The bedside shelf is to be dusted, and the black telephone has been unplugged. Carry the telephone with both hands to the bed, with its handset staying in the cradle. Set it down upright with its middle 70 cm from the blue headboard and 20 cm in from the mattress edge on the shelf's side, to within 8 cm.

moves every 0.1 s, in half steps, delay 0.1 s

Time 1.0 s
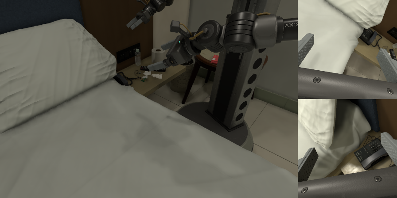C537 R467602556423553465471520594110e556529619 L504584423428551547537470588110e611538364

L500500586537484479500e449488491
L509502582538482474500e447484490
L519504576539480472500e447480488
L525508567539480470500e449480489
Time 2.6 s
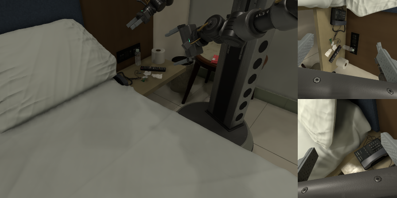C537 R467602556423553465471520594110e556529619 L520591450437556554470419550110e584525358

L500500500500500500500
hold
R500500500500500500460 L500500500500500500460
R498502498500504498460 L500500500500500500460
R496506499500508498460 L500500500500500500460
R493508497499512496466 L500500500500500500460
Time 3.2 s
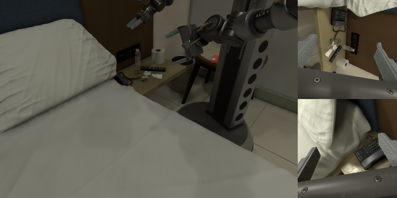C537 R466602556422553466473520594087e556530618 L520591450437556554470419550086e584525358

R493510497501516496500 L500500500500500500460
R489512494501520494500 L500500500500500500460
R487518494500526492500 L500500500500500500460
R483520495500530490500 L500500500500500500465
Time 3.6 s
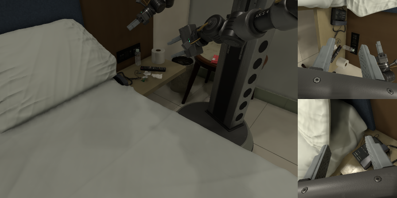C537 R465604555421556475484520597060e558536612 L520591450437556554470419550028e584525358

R483524495500534490500
R480524494500536490500
R482524493500538490500
R482524493502538487500
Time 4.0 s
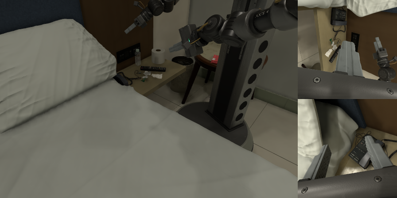C537 R461609554421561493508521597060e560547600 L520591450437556554470419550000e584525358

R484526493502538487500
R484526491500538488500
R484526493500538488500
R484524493500538488500
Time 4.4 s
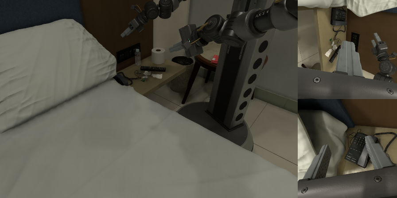C537 R458614553427568512534519592060e558557583 L520591450437556554470419550000e584525358

R486524492500538490500
R486526490500538490500
R486526490502536487500
R486522490502534487500
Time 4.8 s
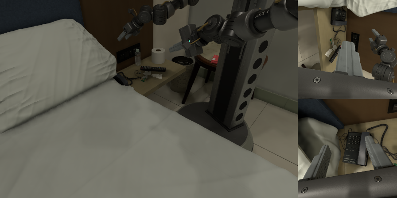C537 R455619551438573529557516581060e550563565 L520591450437556554470419550000e584525358

R490520492500532490500
R493516493500526492500
R493512497501520494500
R495510497501516494500
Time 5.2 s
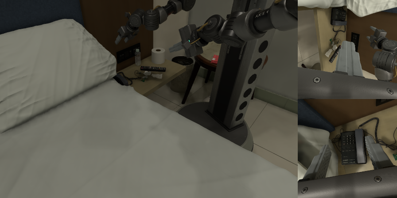C537 R453623550450576541572511568060e542564553 L520591450437556554470419550000e584525358

R495508497501514496500
hold
hold
hold
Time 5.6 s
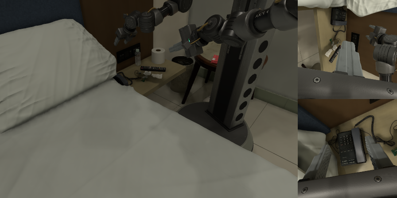C537 R452624549455577545578509562060e538564549 L520591450437556554470419550000e584525358

R500500500
hold
R500502500 L500502500
R500510500e503512495 L500510500e500510500
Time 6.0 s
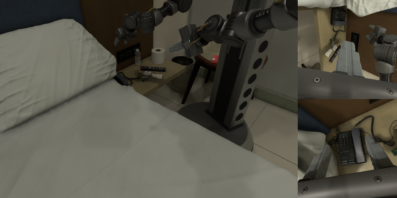C537 R452624549455577545577509563060e538564549 L520591450437556554470419550000e584525358

R500522500e503524495 L500522500e498522500
R502534500e502538498 L500534500e498534498
R500544500e500544500 L498544500e500544500
R500556500e502548500 L500554500e502552502
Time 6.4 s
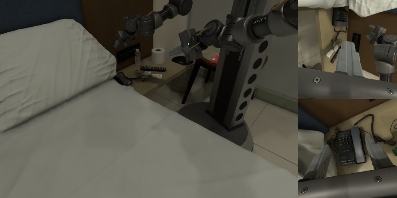C537 R452630549455577545577509563060e539570549 L520597450437556554470419550000e584531358

R500558502e502548498 L500558500e503554504
R500552500e500546500 L500552500e500550502
R500548500e500546500 L500548500e500546500
R500546500e500546500 L500546500e500546500
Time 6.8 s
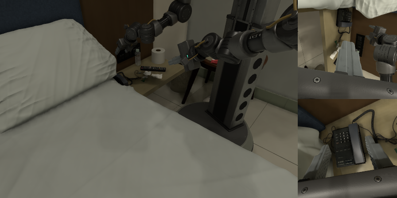C537 R452641549455577545577509563060e539580548 L520608450437556554470419550000e584541359

R500546500e500546500 L500546500e500546500
R500544500e500546500 L500544500e500546500
R500546500e500546500 L502546500e500546500
R500546500e500546500 L500546500e500546500
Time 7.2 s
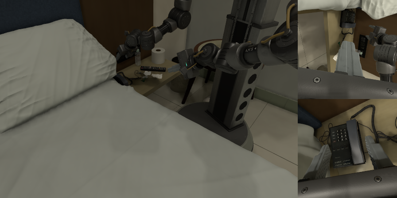C537 R452650549455577545577509563060e539589548 L520617450437556554470419550000e584550359

R500544500e500546500 L500544500e500544500
R500544500e500546500 L500542500e500544500
R500542500e500546500 L500542500e500544498
R500546500e500546500 L500546500e500546500
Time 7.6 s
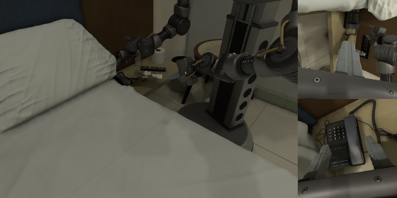C537 R452659549455577545577509563060e539598548 L520625450437556554470419550000e584559358

R500546500e500546500 L500546500e500546500
R500546500e500546500 L500546500e500546500
R500546500e500546500 L500546500e500546500
R500542500e500546500 L500542500e500544500
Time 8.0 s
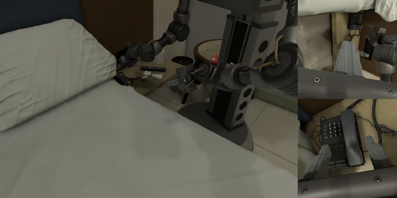C537 R452668549455577545577509563060e539607548 L520634450437556554470419550000e584568359

R500534500e498546502 L500534500e499540496
R500522500e498534502 L500522500e499528496
Re498518500
L500502500
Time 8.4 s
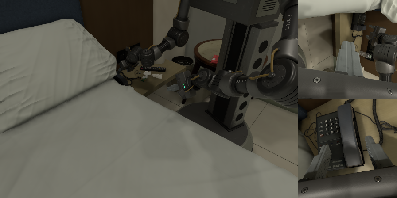C537 R452672549455577545577509563060e539613549 L520639450437556554470419550000e584573358

hold
hold
R500502500
R498508502
R493516507498502500500
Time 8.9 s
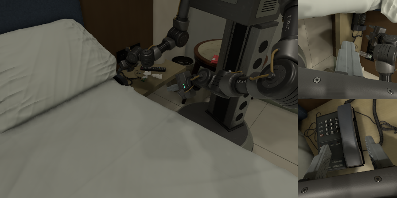C537 R452673549455577545577509563060e539613549 L520639450437556554470419550000e584573358

R488528512
R481538516
R477544519
R475546521
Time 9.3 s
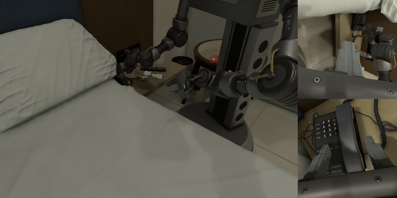C537 R449679552455577545578510562060e537613549 L520639450437556554470419550000e584573358

R478544523
R481540520
R485530515
R490520510
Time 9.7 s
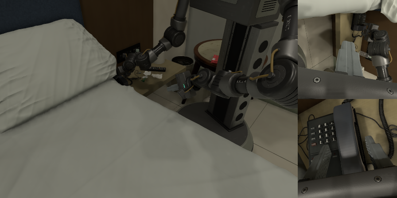C537 R445687556455577545578510562060e533612548 L520639450437556554470419550000e584573358

R495510505
hold
hold
R500500498500500500464
R500500500
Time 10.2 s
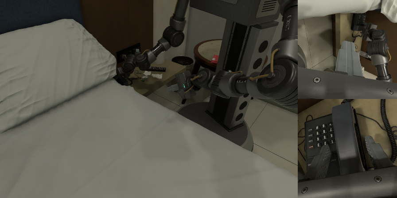C537 R444689557455577544578510562060e532612548 L520639450437556554470419550000e584573358

hold
hold
hold
hold
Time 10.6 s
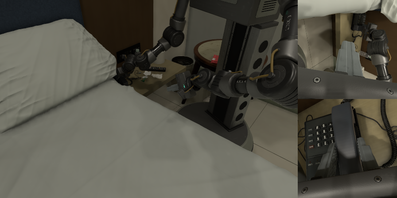C537 R444689557455577544578510562035e532612548 L520639450437556554470419550000e584573358

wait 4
R502500498
R509500494
R518500488500498500500
R533500480
R547500471500496498500
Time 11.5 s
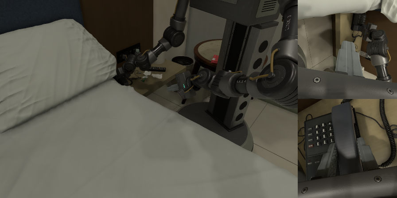C537 R446688555454577544578510562035e535613548 L520639450437556554470419550000e584573358

R560500464500496498500
R569500458500494500500
R573500456500494500500
R573500456500494500500e558502485
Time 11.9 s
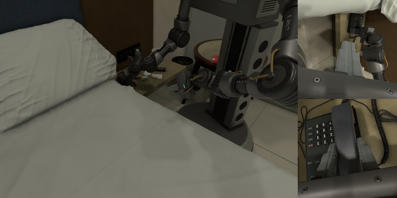C537 R458689548454578543576510564035e545614547 L520639450437556554470419550000e584573358

R571500456500494500500
R569502456
R564502461500496500500
R555504467500496498500
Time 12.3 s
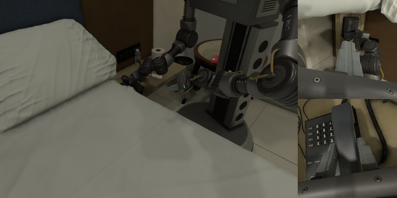C537 R471689540452577541574510567035e555614544 L520639450437556554470419550000e584573358

R540502476
R527502483500498498523
R515502491
hold
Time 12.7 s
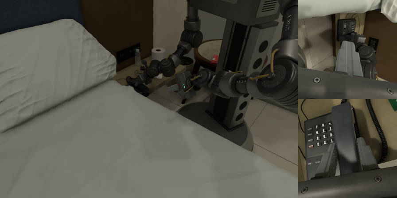C537 R479689535451577541572510568036e559613543 L520639450437556554470419550000e584573358

hold
R498500500
hold
hold
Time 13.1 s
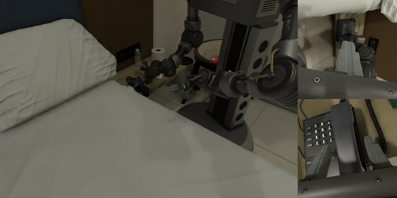C537 R479689535452578540572510568058e559613543 L520639450437556554470419550000e584573358

hold
R500490500 L497500505
R500478500 L496502511
R500460500500498500500 L494504513
R496450503498496500460 L494504513
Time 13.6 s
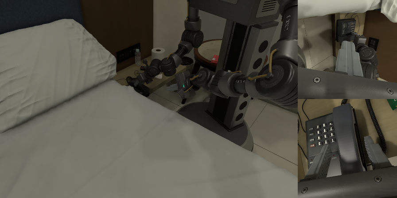C537 R479685535452578540572510569058e560613544 L519640451437556554470419550000e583574359

R489450506498486502460 L493502516
R483462507496474503460 L490504522
R477472508494464503461 L489506527
R476480511493462503500 L488508531
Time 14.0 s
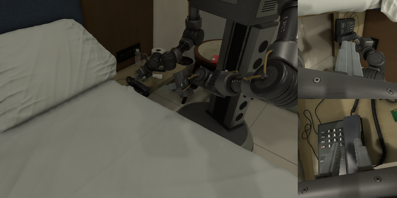C537 R476677536445578531561512578010e562612554 L517641455437556554470418550000e580576362

R474480511493460503500 L486508533
R475482509493458503500 L483508538
R475480509493458503500 L479508541e468516533
R475482509493458503500 L478508545
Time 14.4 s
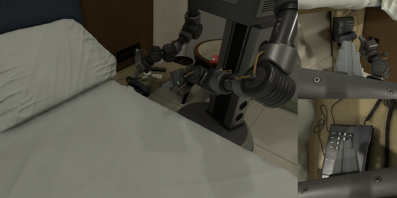C537 R471673538438578511538517591000e562608574 L514642462437556554470419550000e576580367

R475480509493458503500 L477510549
R477480508492458501500e475460594 L477512551
R479480508492458501500 L475512552
R479482508492458501500 L475510552
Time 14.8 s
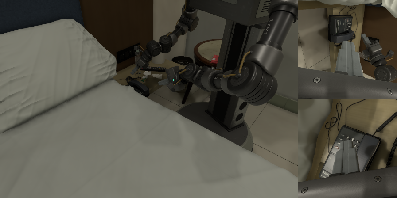C537 R467670540436577490511521597000e557601592 L509644472437556554470419550000e570584376

R480482510491458504500 L476510554
R480480510490458502500 L476512554
R480480510492458501500 L476512554e469514551
R480480510492458501500 L475512552
